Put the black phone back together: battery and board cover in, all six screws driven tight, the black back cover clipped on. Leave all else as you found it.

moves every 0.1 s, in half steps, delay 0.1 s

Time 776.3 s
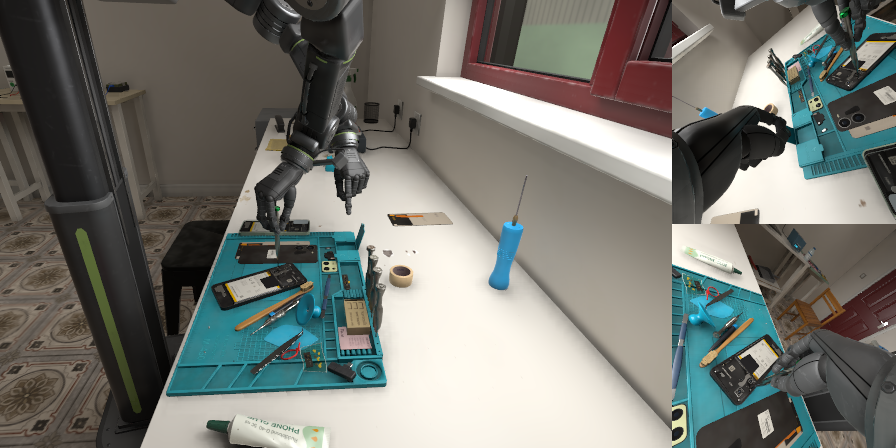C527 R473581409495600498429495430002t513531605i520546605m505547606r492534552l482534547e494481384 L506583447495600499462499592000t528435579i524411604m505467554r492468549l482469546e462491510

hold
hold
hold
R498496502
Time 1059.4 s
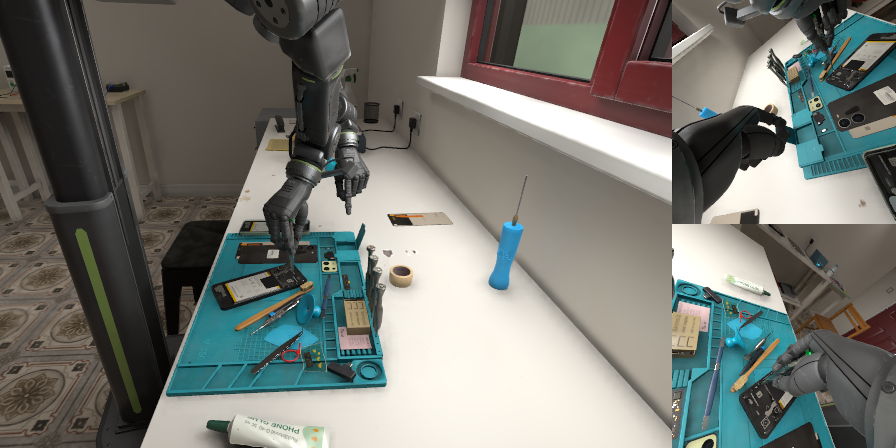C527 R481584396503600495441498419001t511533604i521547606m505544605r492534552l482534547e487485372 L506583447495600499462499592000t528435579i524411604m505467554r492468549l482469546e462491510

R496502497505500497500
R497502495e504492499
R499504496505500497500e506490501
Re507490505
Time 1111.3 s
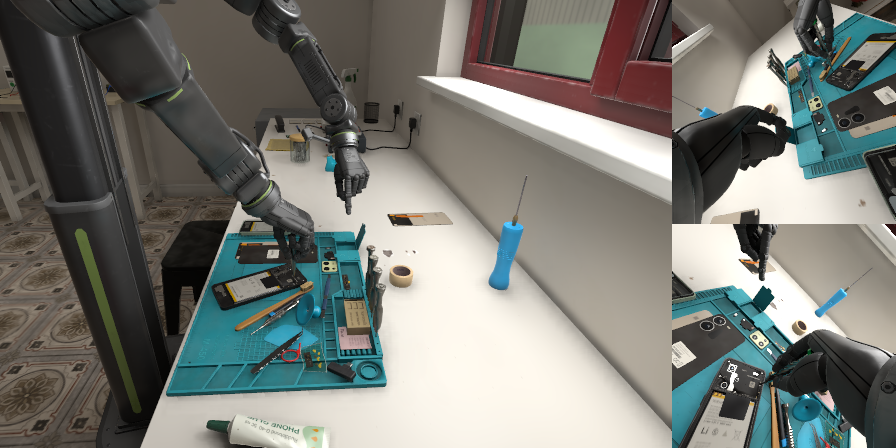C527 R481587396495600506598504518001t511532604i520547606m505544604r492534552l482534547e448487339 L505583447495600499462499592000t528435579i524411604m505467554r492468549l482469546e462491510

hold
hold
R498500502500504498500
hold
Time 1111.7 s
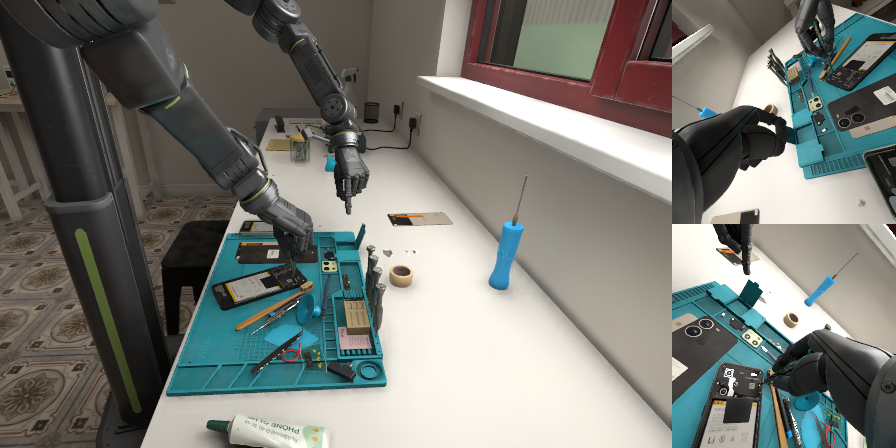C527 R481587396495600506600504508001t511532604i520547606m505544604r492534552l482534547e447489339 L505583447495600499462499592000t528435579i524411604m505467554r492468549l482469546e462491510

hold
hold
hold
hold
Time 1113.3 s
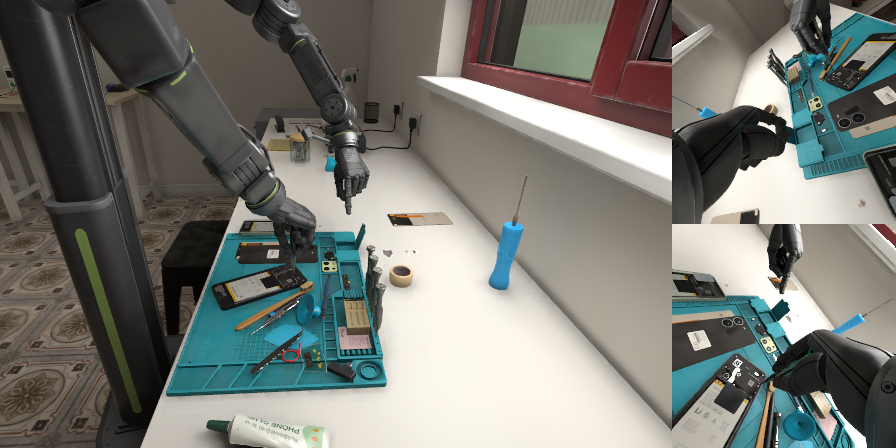C527 R481585395493600502580504560001t511532604i520547606m505544605r492534552l482534547e451482336 L505583447495600499462499592000t528435579i524411604m505467554r492468549l482469546e462491510

R499498504502394502500
R499498504502386500500
R500496502502376500500e600470544
R500496498500368500500
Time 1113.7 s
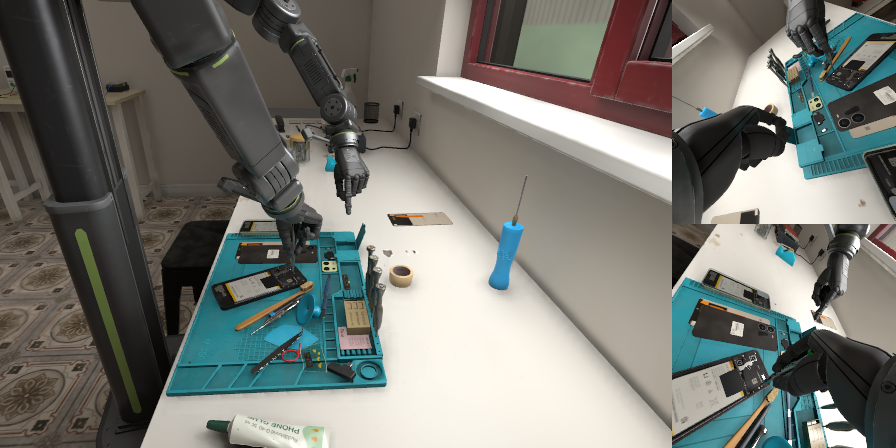C527 R481585397493600499531503595001t511532604i520547606m505544605r492534552l482534547e463477340 L505583447495600499462499592000t528435579i524411604m505467554r492468549l482469546e462491510

R501498496498360502500
R501498496496356501500
R500500498496354499500
R500498500496352499500e568510580
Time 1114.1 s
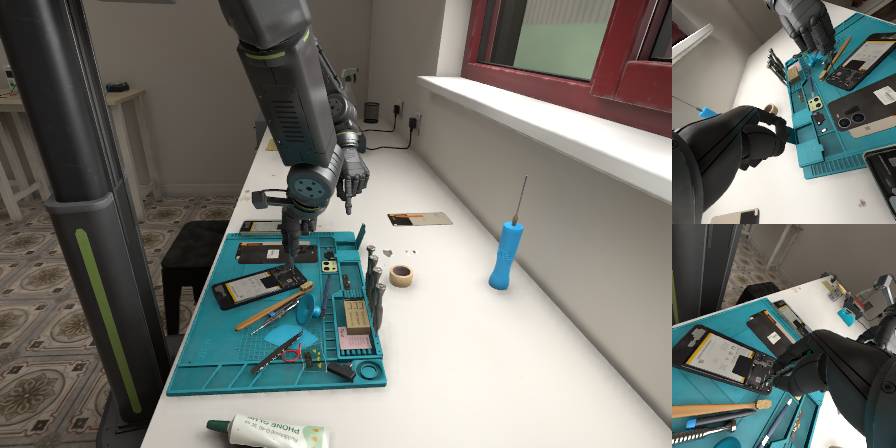C527 R482585396496600494455503589001t511532604i520547606m505544605r492534552l482534547e477476350 L506583447495600499462499592000t528435579i524411604m505467554r492468549l482469546e462491510

R498498500496354499500e557516576
R498498502496358499500
R498500502496364499500e536520566
R497498504496370499500
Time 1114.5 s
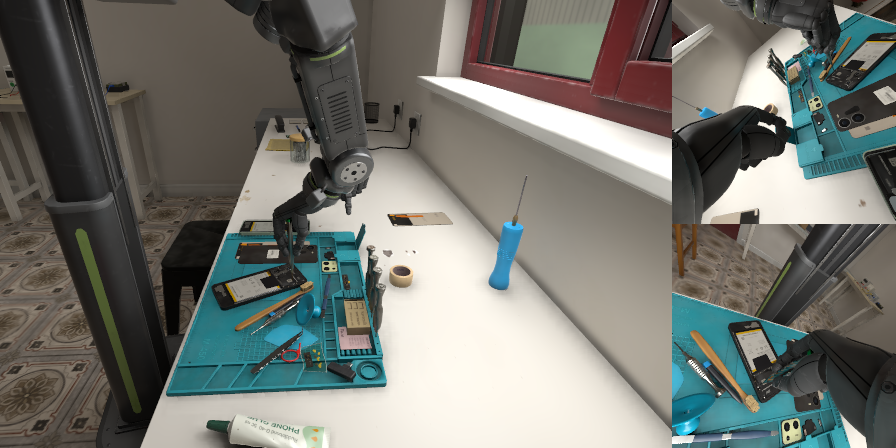C527 R482585396502600493405504530001t511532604i520547606m505544605r492534552l482534547e486478361 L505583447495600499462499592000t528435579i524411604m505467554r492468549l482469546e462491511

R495500503498380500500e520520552
R497500504498388498500
R497500504498400498500
R497500506500408498500
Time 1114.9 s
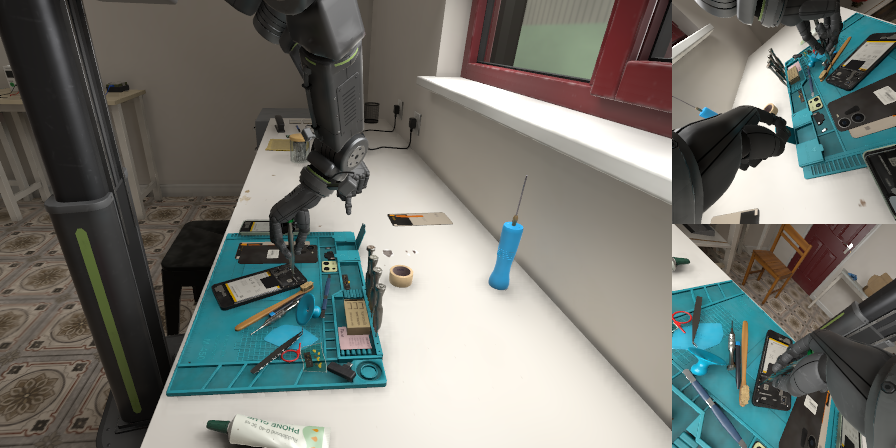C527 R482585396507600495406505467001t511532604i520547606m505544605r492534552l482534547e489480369 L505583447495600499462499592000t528435579i524411604m505467554r492468549l482469546e462491510

R497498504500418498500
R495498503500426500500
R496498501498434500500
R496500501498442500500
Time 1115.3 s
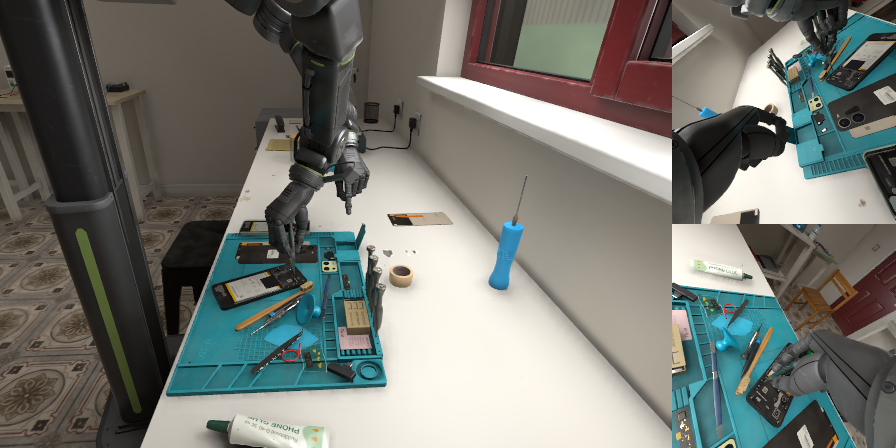C527 R481585396509600499428505430001t511532604i520547606m505544605r492534552l482534547e492480374 L506583447495600499462499592000t528435579i524411604m505467554r492468549l482469546e462491510

R498498502500460498500
R498498502
R498498502500492500500
hold
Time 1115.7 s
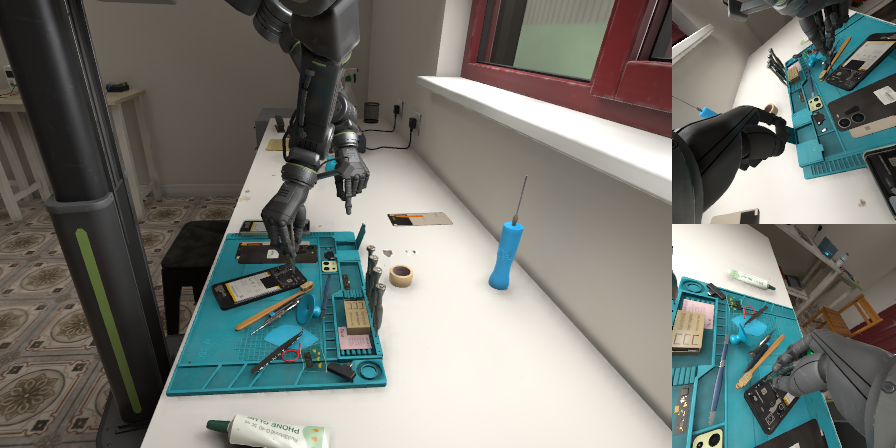C527 R481585396509600500442506419001t511532604i520547606m505544605r492534552l482534547e492480376 L506583447495600499462499592000t528435579i524411604m505467554r492468549l482469546e462491510

hold
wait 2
R498506502
R498512502e492514499
hold
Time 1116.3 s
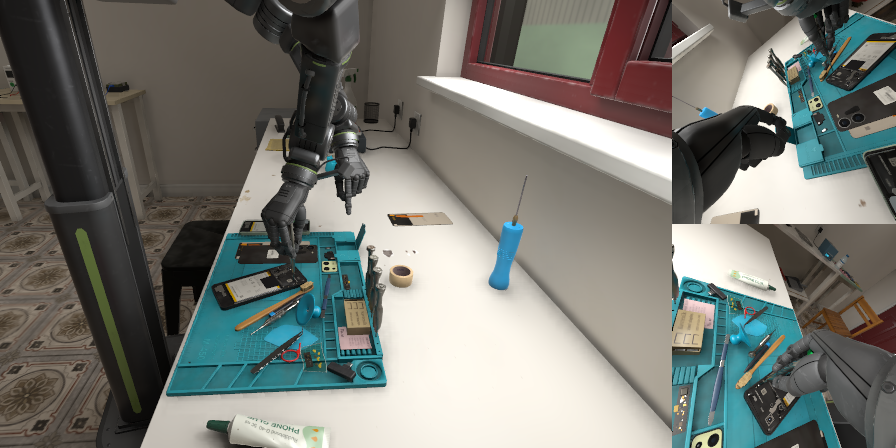C527 R481586396509600500442505419001t511532604i520547606m505544605r492534552l482534547e492481376 L506583447495600499462499592000t528435579i524411604m505467554r492468549l482469546e462491510

R498506502
hold
hold
hold
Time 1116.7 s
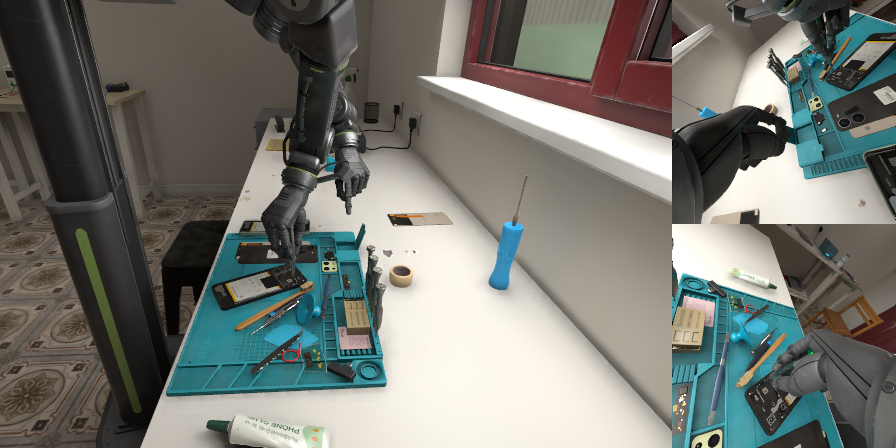C527 R481587396509600500442505419001t511532604i520547606m505544604r492534552l482534547e491482376 L505583447495600499462499592000t528435579i524411604m505467554r492468549l482469546e462491510

hold
hold
R498496500
R498494500
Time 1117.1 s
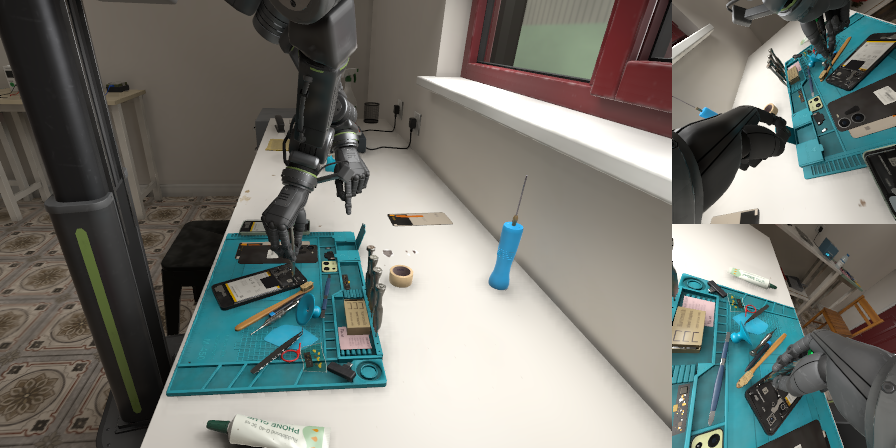C527 R481587396509600500442505419001t511532604i520547606m505544604r492534552l482534547e491482376 L505583447495600499462499592000t528435579i524411604m505467554r492468549l482469546e462491510

hold
R496494499
hold
hold
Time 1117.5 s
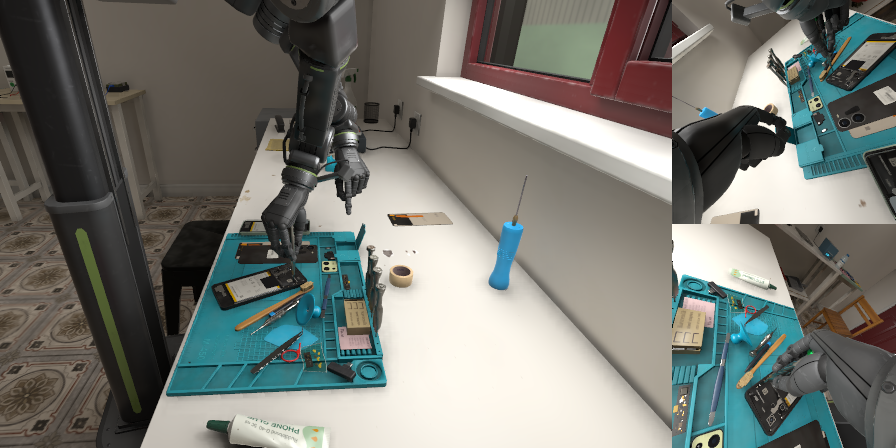C527 R481586396509600500442505419001t511532604i520547606m505544605r492534552l482534547e491481376 L506583447495600499462499592000t528435579i524411604m505467554r492468549l482469546e462491510

R498498502
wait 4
R498498502
R499500504
R499502504
R499504504
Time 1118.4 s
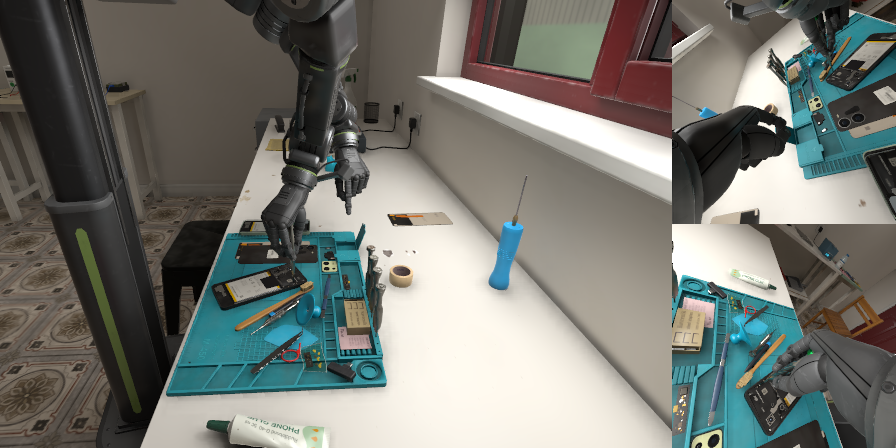C527 R482586396509600500442505419001t511532604i520547606m505544605r492534552l482534547e491481376 L506583447495600499462499592000t528435579i524411604m505467554r492468549l482469546e462491510

R498504502
hold
hold
hold
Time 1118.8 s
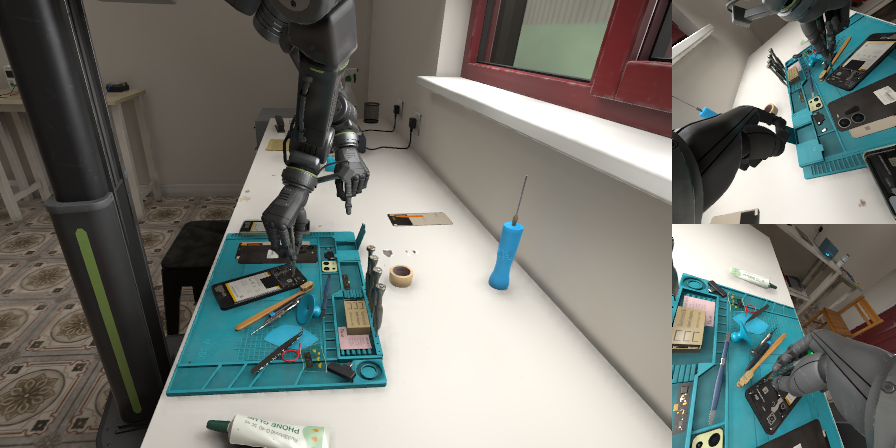C527 R481587396509600500442505419001t511532604i520547606m505544604r492534552l482534547e491482376 L506583447495600499462499592000t528435579i524411604m505467554r492468549l482469546e462491510

hold
hold
hold
hold
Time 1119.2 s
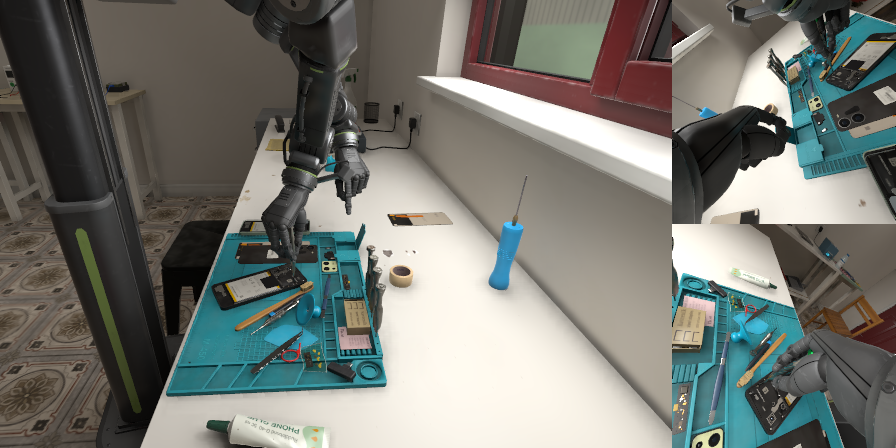C527 R481587396509600500442505419001t511532604i520547606m505544604r492534552l482534547e491482376 L506583447495600499462499592000t528435579i524411604m505467554r492468549l482469546e462491510

hold
hold
hold
hold
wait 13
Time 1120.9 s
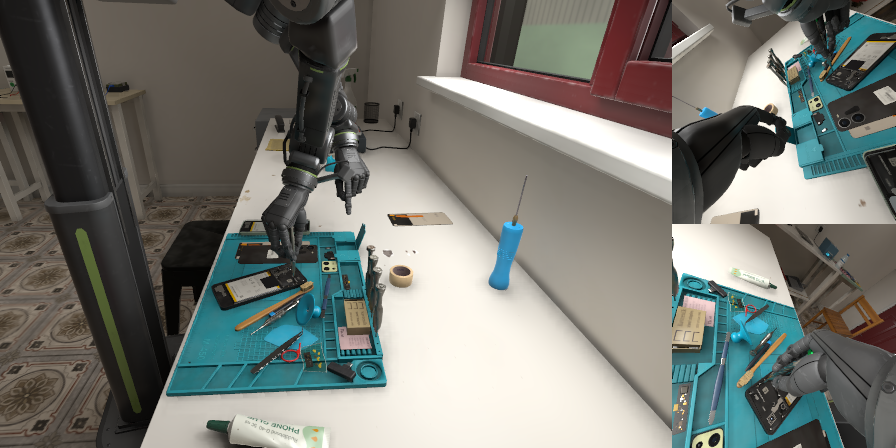C527 R482587396509600500442505419001t511532604i520547606m505544604r492534552l482534547e491482376 L506583447495600499462499592000t528435579i524411604m505467554r492468549l482469546e462491510

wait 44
R498496502
R498494500
R498494500
R496494497
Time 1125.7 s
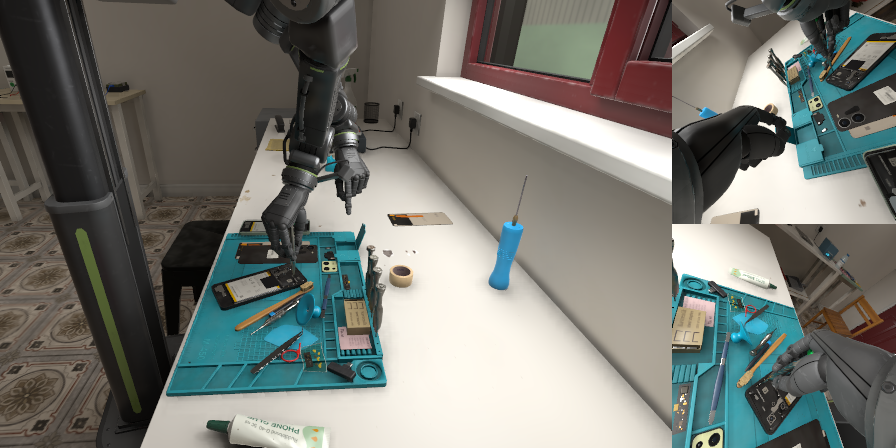C527 R482586396509600500442505419001t511532604i520547606m505544605r492534552l482534547e491481376 L506583447495600499462499592000t528435579i524411604m505467554r492468549l482469546e462491510

hold
hold
hold
R498498502
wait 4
R497500504
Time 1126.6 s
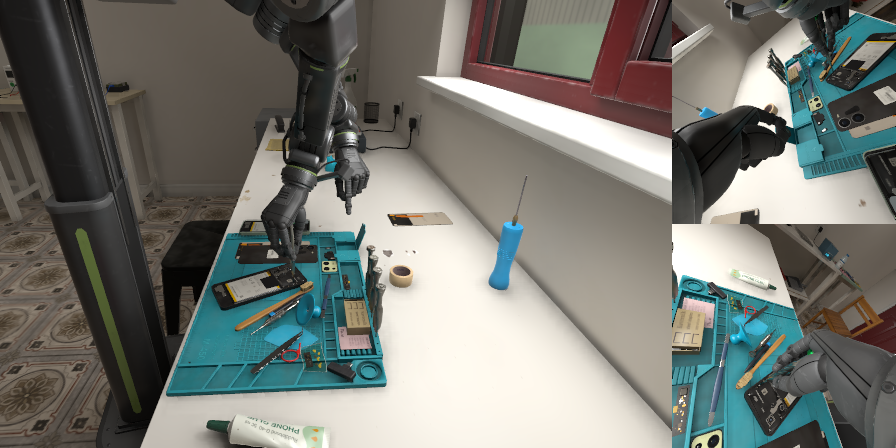C527 R481586396509600500442505419001t511532604i520547606m505544605r492534552l482534547e491481375 L506583447495600499462499592000t528435579i524411604m505467554r492468549l482469546e462491510

R497502504
R497504504
R498504502
hold
hold
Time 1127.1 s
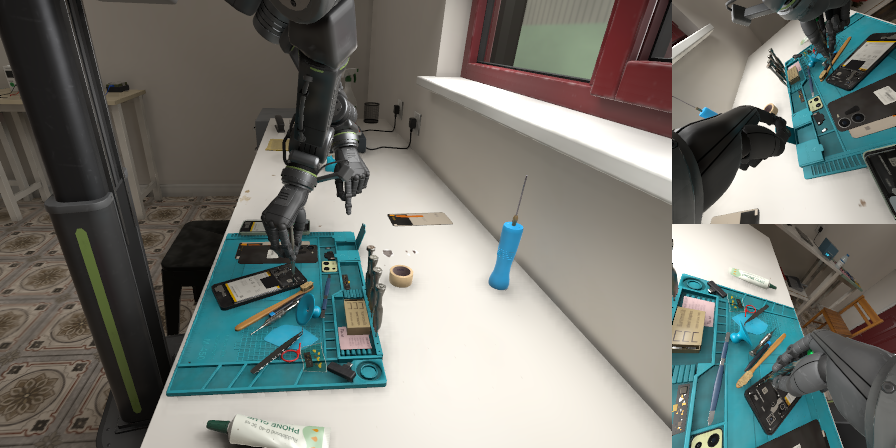C527 R481587396509600500442505419001t511532604i520547606m505544604r492534552l482534547e491482376 L506583447495600499462499592000t528435579i524411604m505467554r492468549l482469546e462491510

hold
hold
hold
hold
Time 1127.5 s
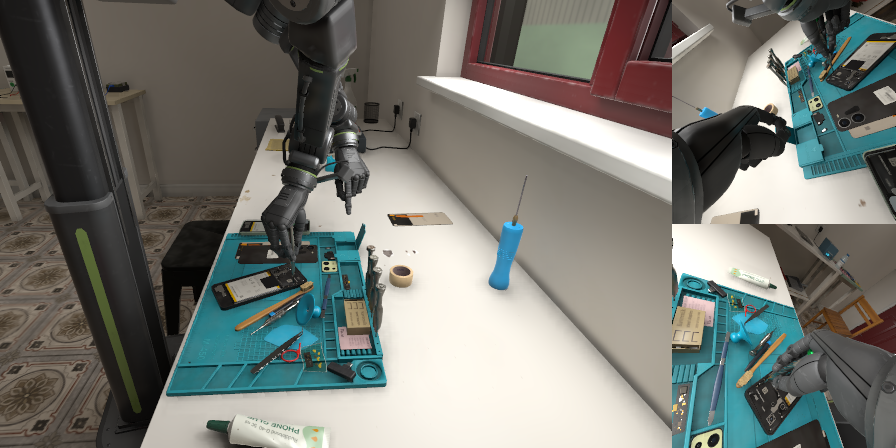C527 R481587396509600500442505419001t511532604i520547606m505544604r492534552l482534547e491482376 L505583447495600499462499592000t528435579i524411604m505467554r492468549l482469546e462491510

hold
hold
hold
hold
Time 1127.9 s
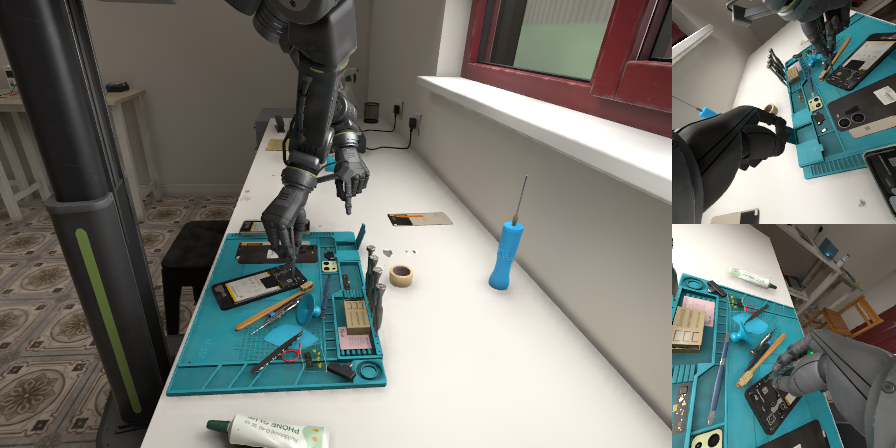C527 R481587396509600500442505419001t511532604i520547606m505544604r492534552l482534547e491482376 L505583447495600499462499592000t528435579i524411604m505467554r492468549l482469546e462491510

hold
hold
hold
hold
